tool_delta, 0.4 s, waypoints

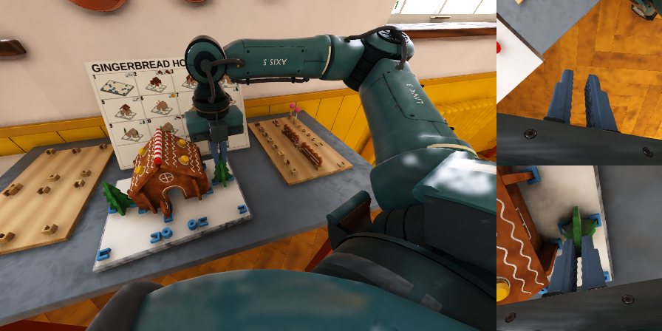R -70 266 313, -1 100 -1, 94 1 35, 7. L -500 72 -22, -1 100 0, 79 0 -61, 15. Base. Head -32 43. Camera 363, 0 68 73, 100 0 0

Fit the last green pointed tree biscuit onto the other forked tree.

R500500500500500500512 L500500500 B500500500
